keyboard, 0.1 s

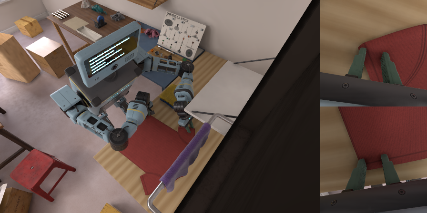R -138 1059 679, 0 100 -1, -61 -1 -79, 30. L 162 1057 566, 34 90 -25, -60 1 -80, 30. Base. Camera 1854, -3 81 58, 100 4 0

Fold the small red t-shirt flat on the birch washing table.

R> r2 L> r2
